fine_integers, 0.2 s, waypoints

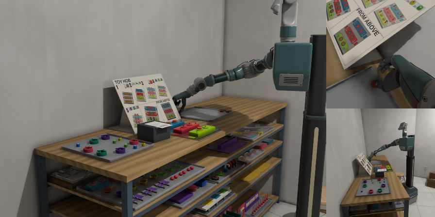R 666 -300 31, 21 5 -98, 95 24 22, 29, tips 15 26 124, 24 70 125, 6 70 126, -10 40 66, -22 39 59. Base. Camera 139 1825 484, 27 -94 -20, -96 -28 0
66624,-29986,3149,18387,23603,2593,2854,1460,2638,12403,2374,7007,12539,604,6977,12558,-999,4039,6588,-2161,3889,5940,0,0,0

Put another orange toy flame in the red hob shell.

65608,-30072,2949,18443,23652,2503,3162,1560,2238,12403,2374,7010,12537,602,6981,12554,-1006,4028,6538,-2158,3933,5872,-2,0,-1
